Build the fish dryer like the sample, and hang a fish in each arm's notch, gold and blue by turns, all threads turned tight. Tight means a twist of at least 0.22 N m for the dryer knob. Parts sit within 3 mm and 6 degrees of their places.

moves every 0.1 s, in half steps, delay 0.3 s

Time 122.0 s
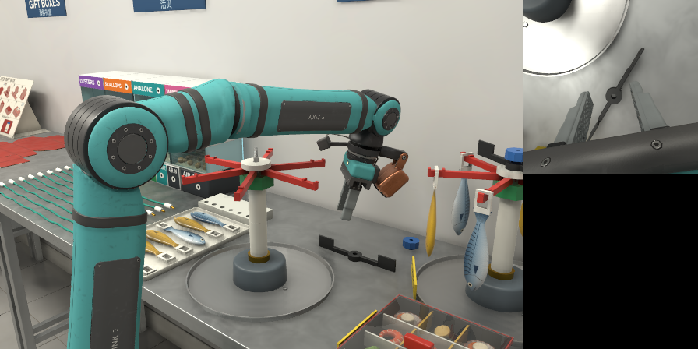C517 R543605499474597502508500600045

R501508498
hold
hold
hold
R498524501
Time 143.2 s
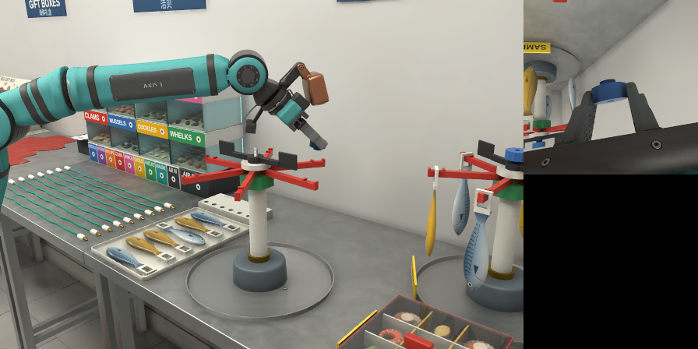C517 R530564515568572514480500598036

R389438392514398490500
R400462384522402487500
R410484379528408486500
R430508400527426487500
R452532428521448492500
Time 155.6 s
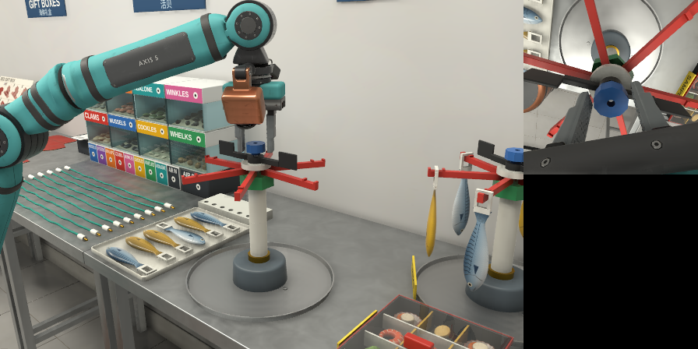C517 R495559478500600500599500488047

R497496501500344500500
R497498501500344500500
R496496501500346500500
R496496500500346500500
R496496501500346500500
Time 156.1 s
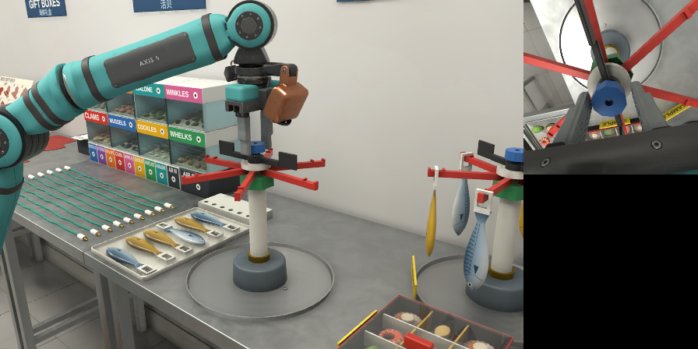C517 R495559477500600500560501580047

R496498501500346500500
R498498500500344500500
R498498501500344500500
R497496501500344500500
R496496502500346500500
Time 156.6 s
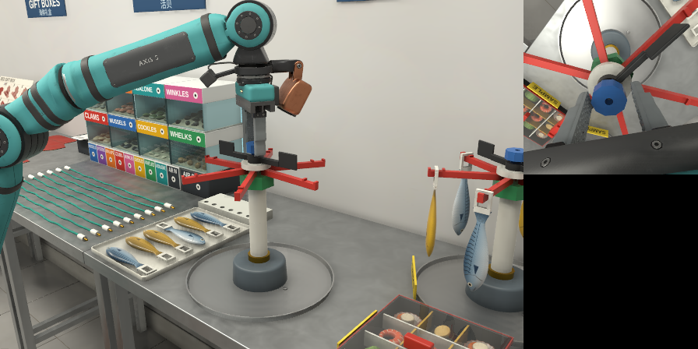C517 R495559478500600499462501593047

R496496501500346500500
R496498500501346502500
R498498500500346502500
R498498500500346502500
R498496502500346500500
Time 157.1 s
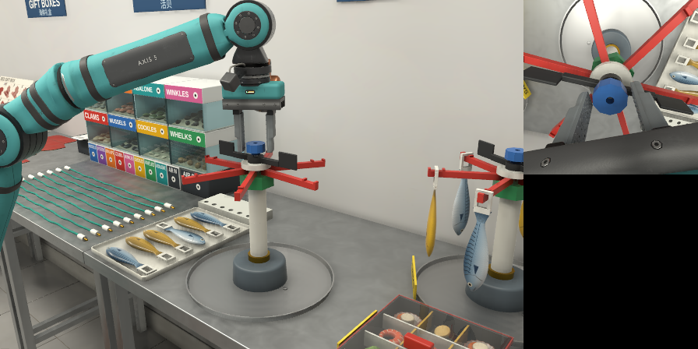C517 R495559478501600499401501514047

R497496501500378500500
R496496502498422499500
hold
hold
hold
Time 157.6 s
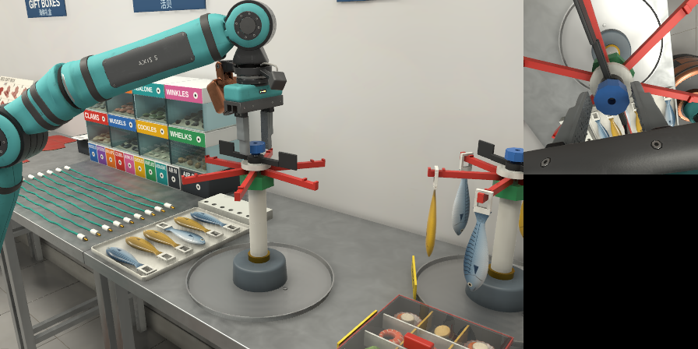C517 R495559477500600500435500424047

hold
R497498500501502502460
R497496500501508502460
R498496501500546500462
R498496501500592500500
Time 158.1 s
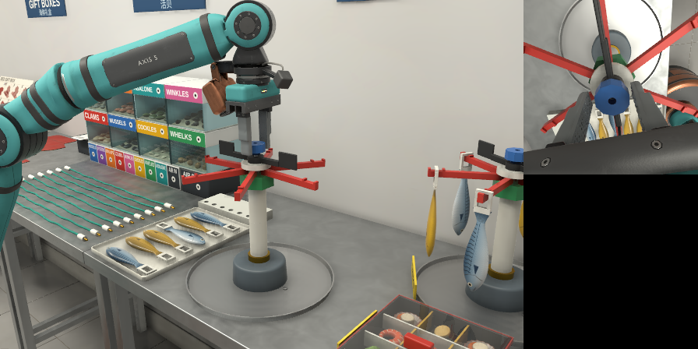C517 R495559477500600499440500420038

R498496501500630500500
R499496501500648500500
R499496502501654498500
R499496502501654498500
R498496502500656498500
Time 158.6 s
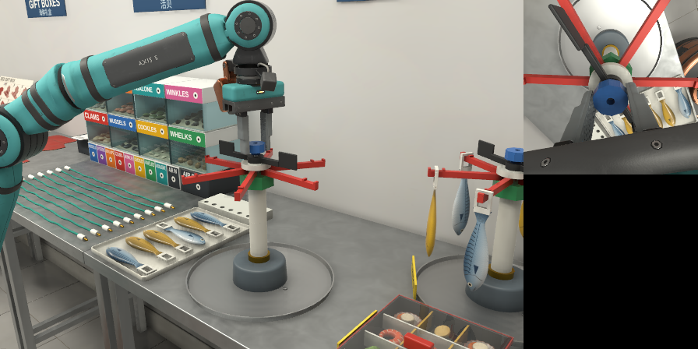C517 R495559477500600500411500455036

R498496502500656498500
R499496502499656498500
R496496502499654498500
R497498503499654498500
R496498502500654500500
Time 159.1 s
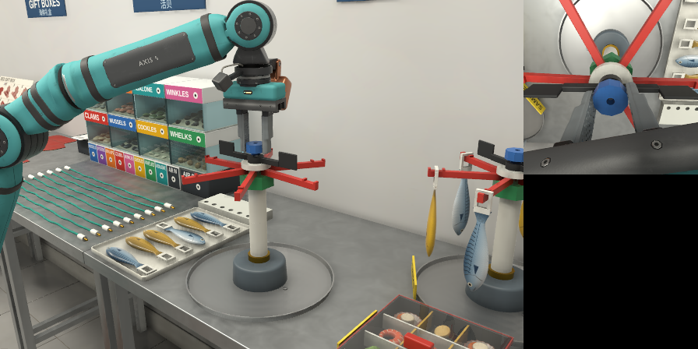C517 R495559477500600500416500554036

R496498503500656500500
R497498503500656500500
R496498502500656500500
R496498503500654498500
R497498503499654498500
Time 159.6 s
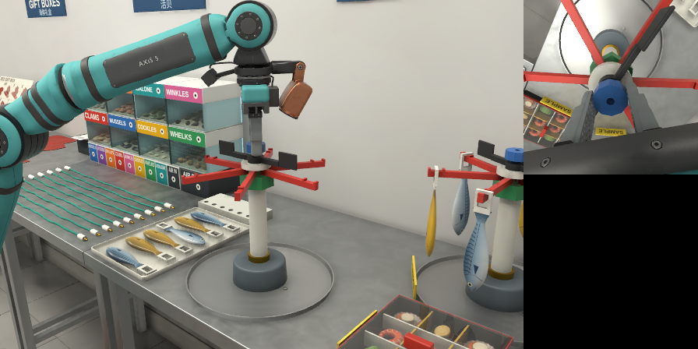C517 R495559477500600500504500600036

R498498504500654500500
R497498503500654500500
R498498503500656500500
R498498504500656500500
R497498504500656500500
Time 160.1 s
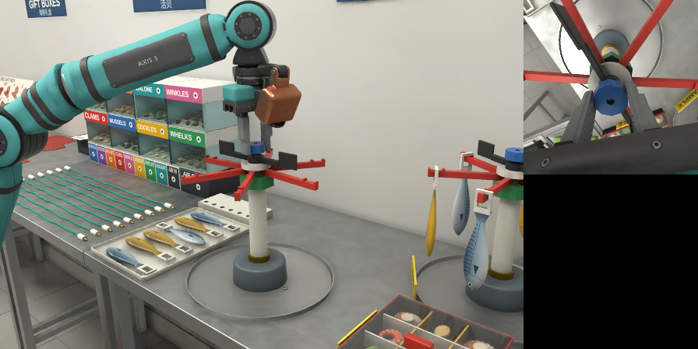C517 R495559477500600500588500547036

R498498504500654500500
R499498504500654500500
R498498505500652500500
R498498504500618500500
R499498504500572500500
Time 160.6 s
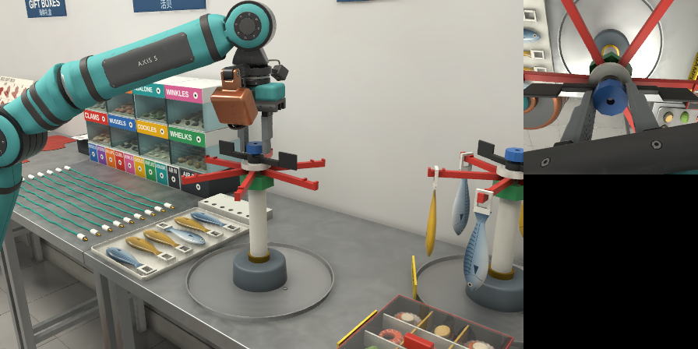C517 R495559477500600500585500448036

hold
hold
hold
hold
R497496501500500500500
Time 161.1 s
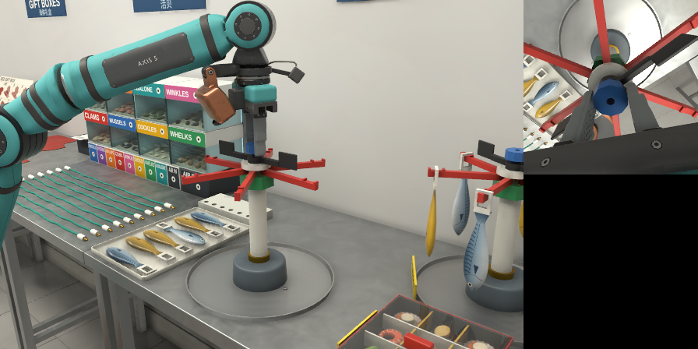C517 R495559477500600500539500408036

hold
hold
hold
R497496501500500500500
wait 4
R497496501500500500500
hold
hold
hold
R497496501500500500511
hold
hold
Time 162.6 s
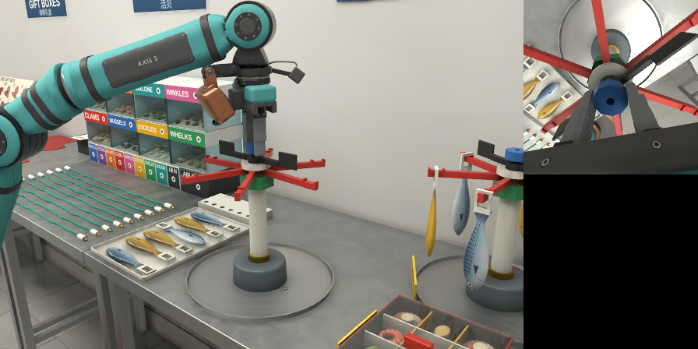C517 R495559477500600500537500407036

R496498500
R496498500498486499500
R497498503498452499500
R498496504498414499500
R500496504500382500500
R499496502500362500500
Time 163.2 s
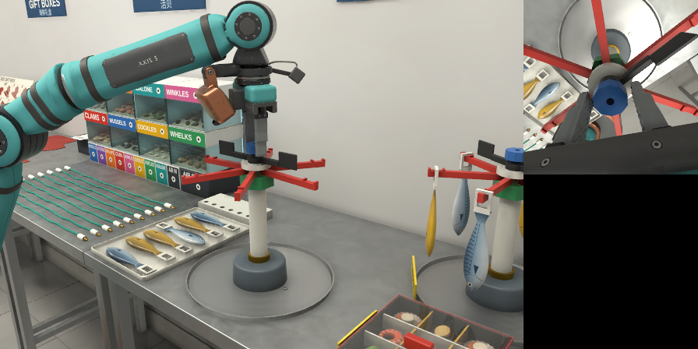C517 R495559477500600500538500408047

R499498501500352500500
R497498502500348500500
R496496502500346500500
R496496501500346500500
R496496500500346500500
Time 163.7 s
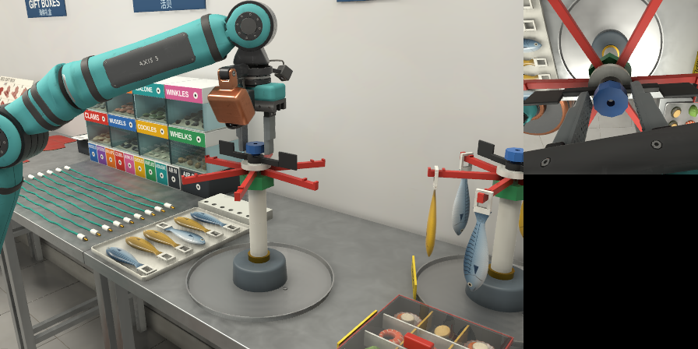C517 R495559477500600500590500457047

R496498501500346500500
R497498501500344500500
R497496501501344498500
R497496500501344499500
R496496500500346500500
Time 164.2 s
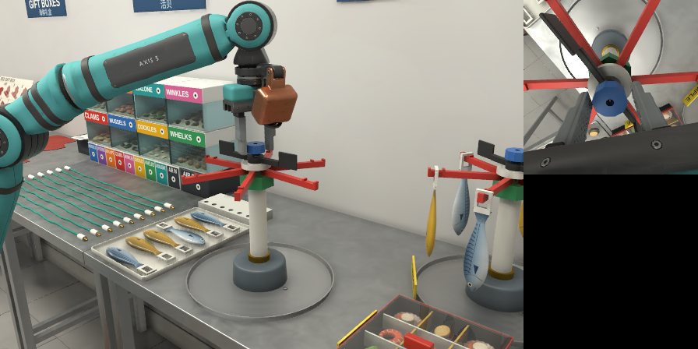C517 R495559477500600500583501555047

R496496501500346500500
R496498503500346500500
R498498502500346500500
R498498499500346500500
R497496501500346500500
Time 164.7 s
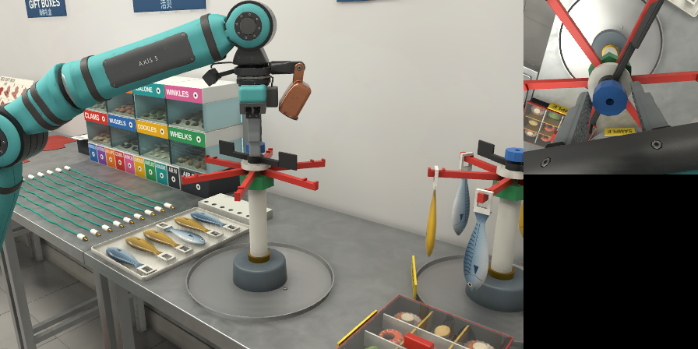C517 R495559477500600500494500600047

R497496500500344500500
R496496501500344500500
R496496500500344500500
R496498501500346500500
R498498500500346500500
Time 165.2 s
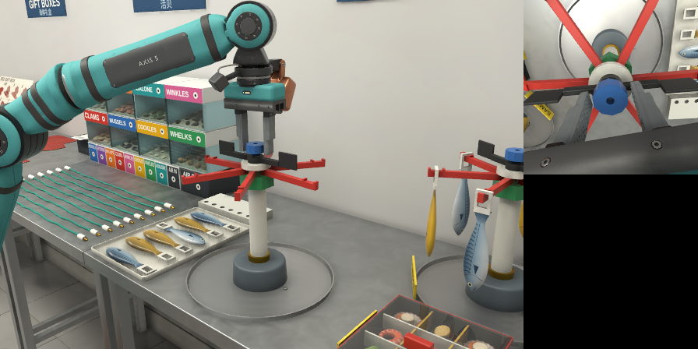C517 R495559477500600500411500546047

R498498502500346502500
R497496501499374502500
R497496501499418502460
R496496502500462500460
R497496503500486500461
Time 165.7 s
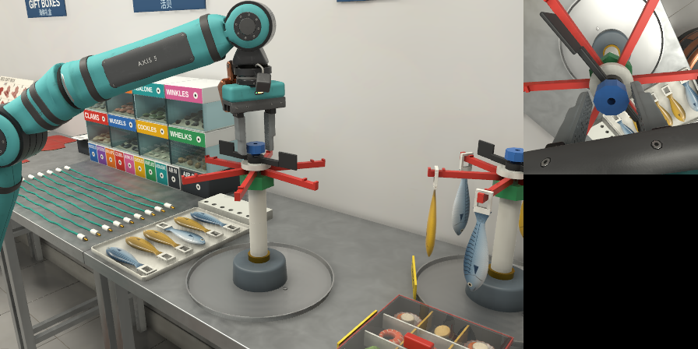C517 R495559477500600500415500447047

hold
hold
R497496502499530498500
R497496502499574498500
R497498502500618497500
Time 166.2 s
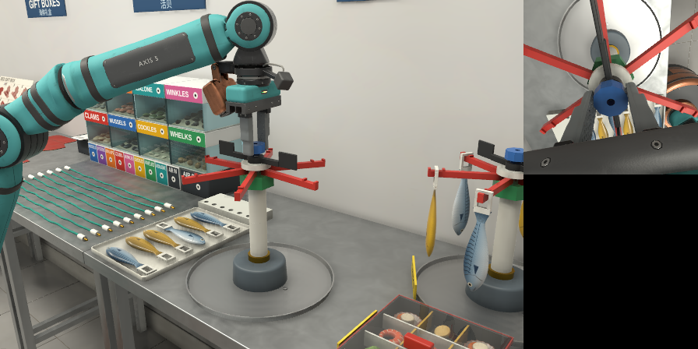C517 R495559477500600500440500420036

R497498503501642499500
R498498503501652498500
R498498504501656498500
R497498503500658498500
R498498504500658498500
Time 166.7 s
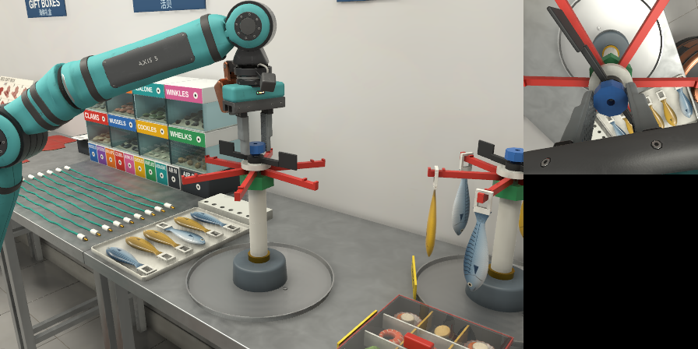C517 R495559477500600500410500457036

R499498504500658498500
R499498503499658498500
R498498504499658498500
R499498504499656499500
R498498503499656497500
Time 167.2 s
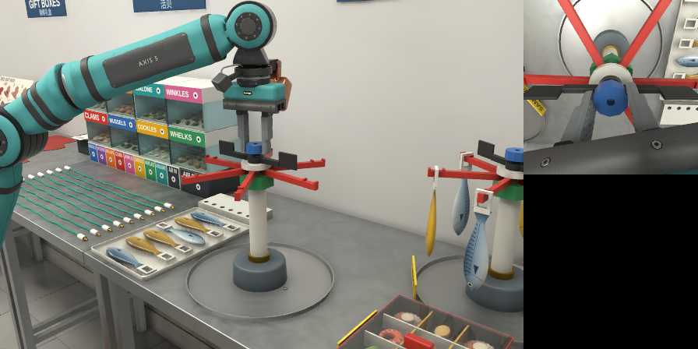C517 R495559477500600500417500555036

R499498504499656497500
R497498504500658498500
R498498502500658498500
R499498502499658498500
R499498503500658500500
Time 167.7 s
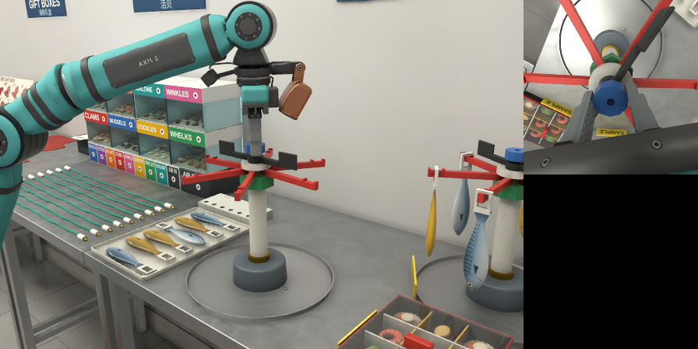C517 R495559477500600500505500600036

R498498504500658500500
R497498503500658500500
R498498504500656500500
R497498503500656500500
R498498504500656500500
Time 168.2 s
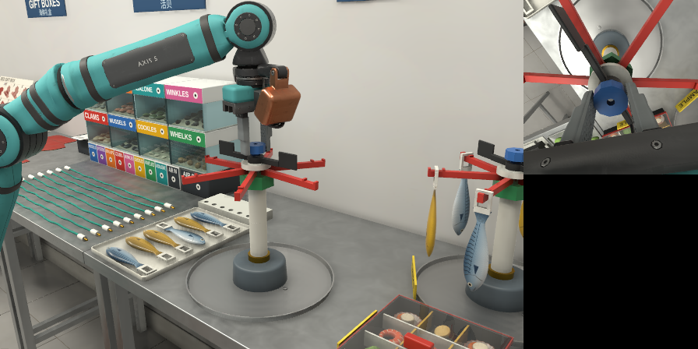C517 R495559477500600500593500536036

R498498502500658500500
R497498503500658500500
R498498504500638500500
R497498503500594500500
hold
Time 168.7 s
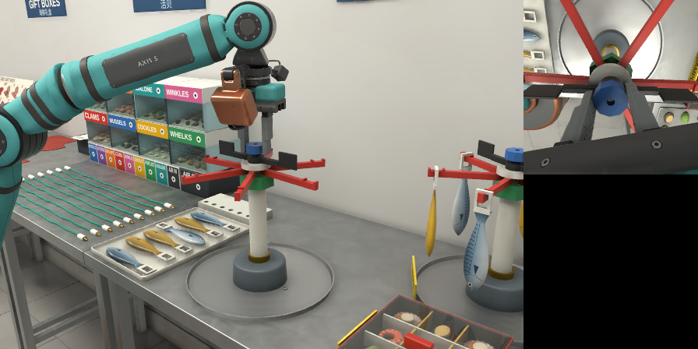C517 R495559477500600500585500447036

hold
hold
hold
hold
R497496501500500500500
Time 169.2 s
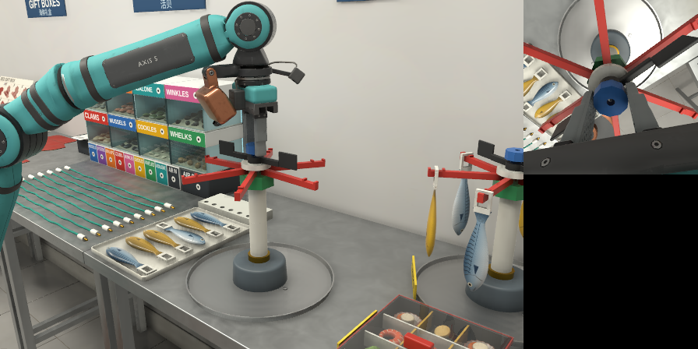C517 R495559477500600500539500408036

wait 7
R497496501500500500511
hold
hold
hold
R496498500500494500500
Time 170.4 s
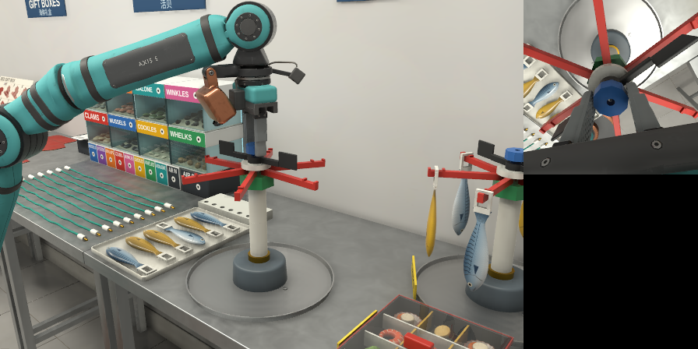C517 R495559477500600500539500408047

R497498503500456500500
R497498503500410500500
R498498504500372500500
R498496503498354499500
R497496503499348499500
R497496502499346498500
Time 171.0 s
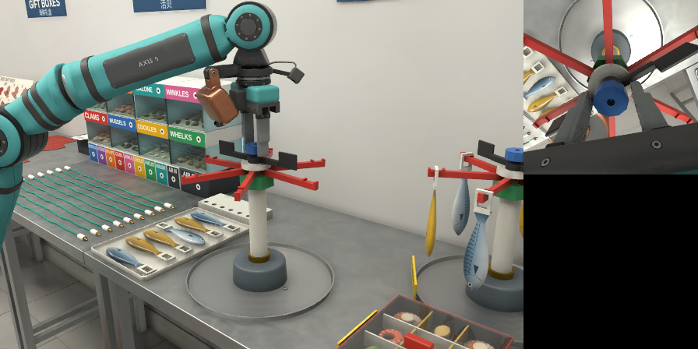C517 R495559477500600500555500416047

R496496500500346500500
R496498501500346500500
R496498500500346500500
R498498502500346500500
R497496501500344500500
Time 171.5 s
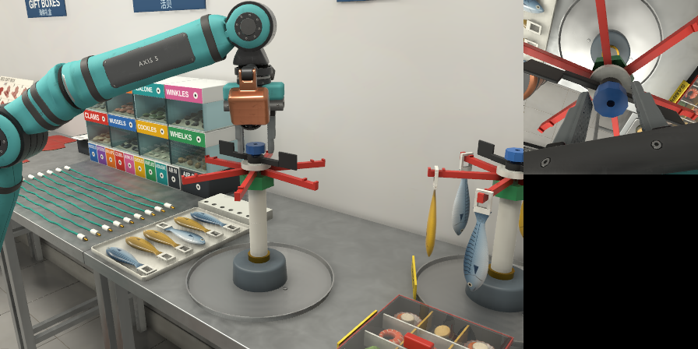C517 R495559478500600500600500501047

R497496500500344500500
R497496500500344500500
R496496500500346500500
R496498501500346500500
R496498500500346500500
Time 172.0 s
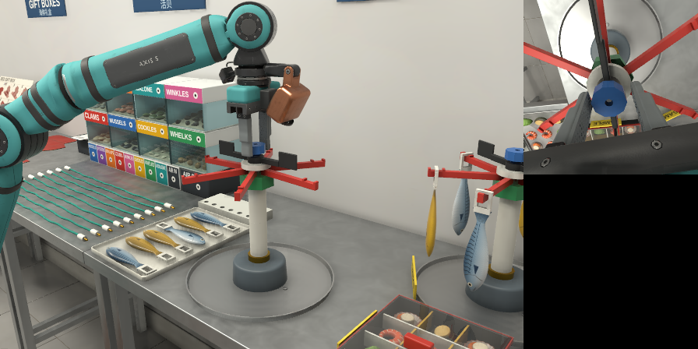C517 R495559477500600500550500587047

R498498502500346500500
R497496501500346500500
R497496501500346500500
R497496500500344500500
R496496501500344500500
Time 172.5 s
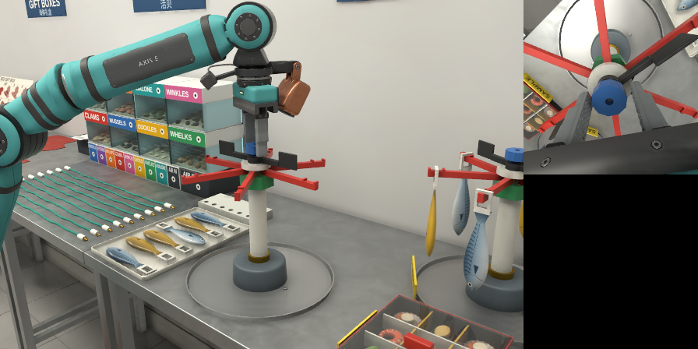C517 R495559477500600499451500587047

R496498502500344500500
R496498501500346502500
R498498500500346502500
R498496500500348502500
R497496501500382500500
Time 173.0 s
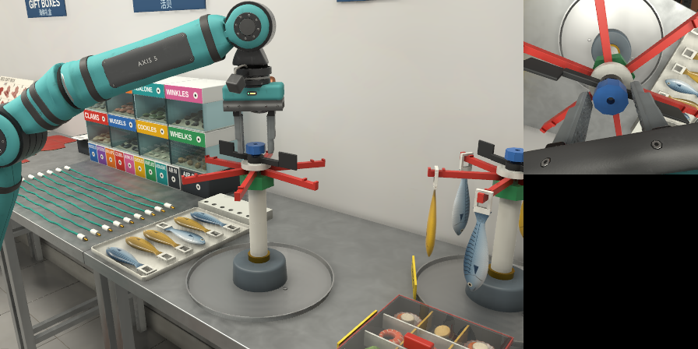C517 R495559477501600500400501502047

R496496502500428500460
R496496501500468500460
R496498501500490500460
R500498503500498500490
R500498503499504498490
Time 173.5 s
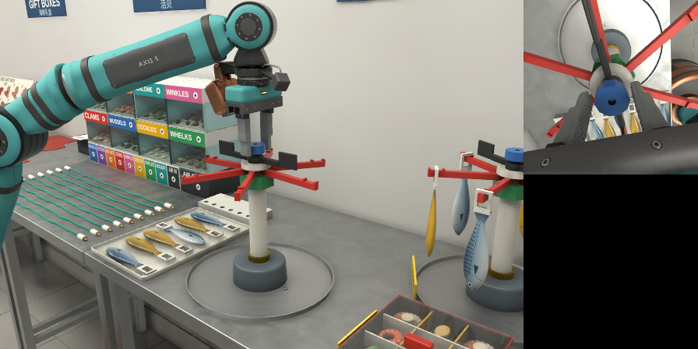C517 R495559477500600500436500423044

R500498503499538498490
R500498503499584498500
R500498503500624500500
R499498501501646499500
R499498502501652498500
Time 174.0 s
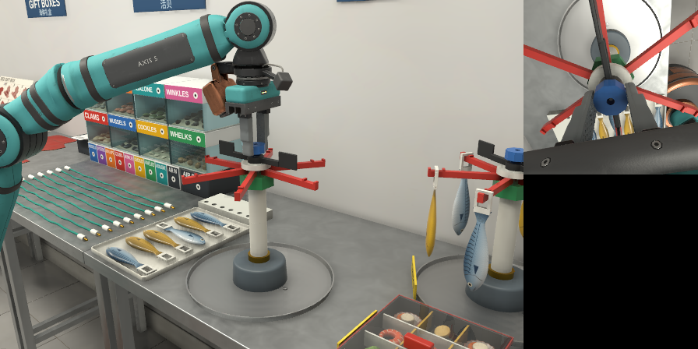C517 R495559477500600500437500422035

R499498502501656498500
R498498502500656498500
R498498502500658498500
R498498502500658498500
R497498503499656498500
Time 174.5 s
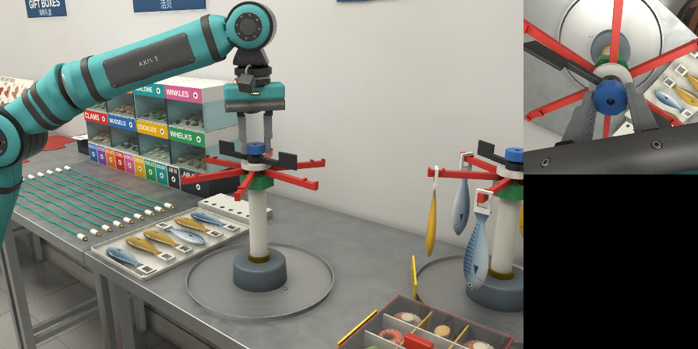C517 R495559477500600500400500500035

R497498502499656498500
R497498503499656499500
R496498502498656499500
R497498503501656498500
R498498504500656498500
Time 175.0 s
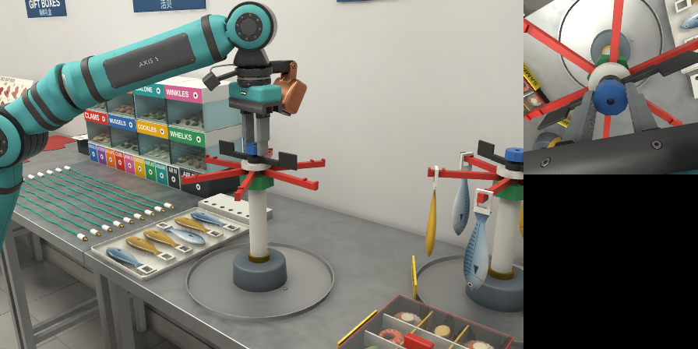C517 R495559477500600500450500587035

R496498502500656498500
R497498503500654500500
R498498504500654500500
R498498504500656500500
R498498503500656500500
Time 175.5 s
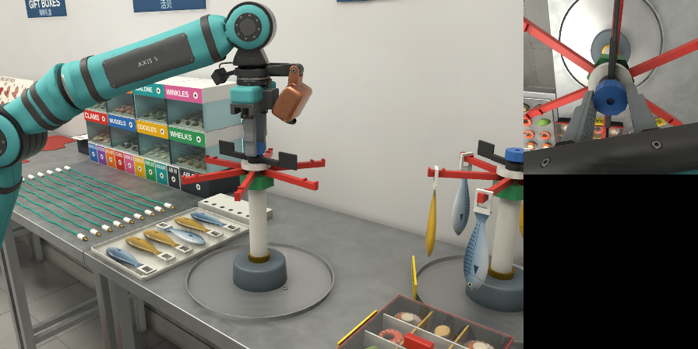C517 R495559477500600500550500587034

R498498504500656500500
R497498503500656500500
R498498504500656500500
R499498504500656498500
R498498505499654498500
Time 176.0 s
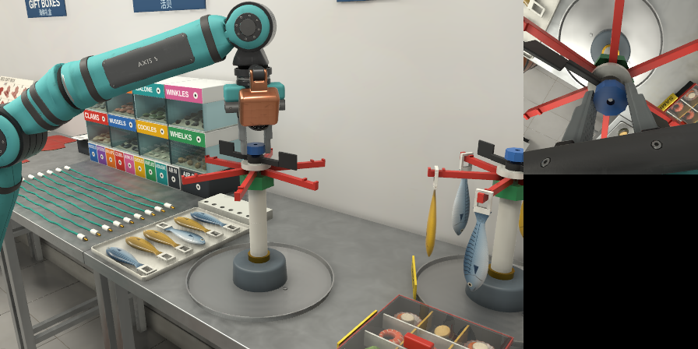C517 R495559477500600500600500502034

R498498504499626498500
R499498504500582500500
hold
hold
hold
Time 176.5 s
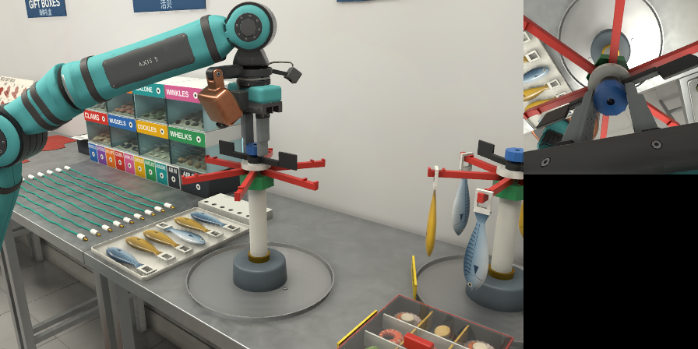C517 R495560477500600500554500416034

hold
R497496501
hold
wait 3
R497496501
hold
